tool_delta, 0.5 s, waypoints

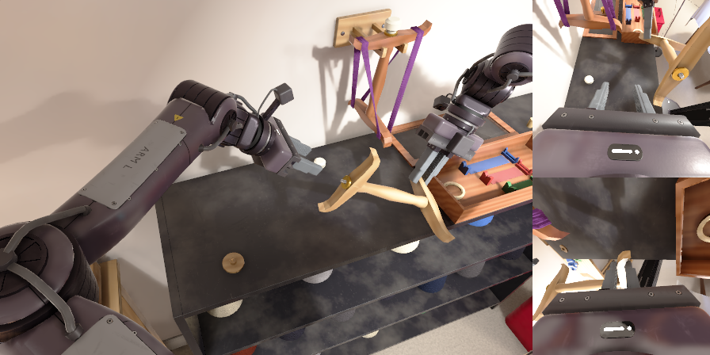R 304 535 483, -44 83 -34, 89 47 0, 14. L 75 483 489, 72 65 23, 30 1 -95, 45. Base. Camera 1661, -1 74 67, 100 2 0

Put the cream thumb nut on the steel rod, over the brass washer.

R500501499501500500486 L489423588541465445500 B500500500
